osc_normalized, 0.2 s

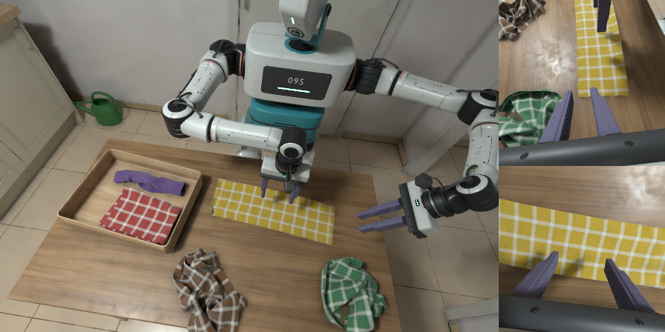R 410 0 94, 0 0 -100, -8 -100 0, 80. L 491 238 159, -2 -57 -82, -100 3 0, 30. Base. Camera 829 -77 800, -59 -3 -80, -14 99 6

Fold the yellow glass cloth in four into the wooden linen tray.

[0.000, -0.010, -0.066, 0.000, 0.000, 0.000, -0.34, 0.000, 0.000, 0.000, 0.000, 0.000, 0.000, 0.53, 0.000, 0.000, 0.000]
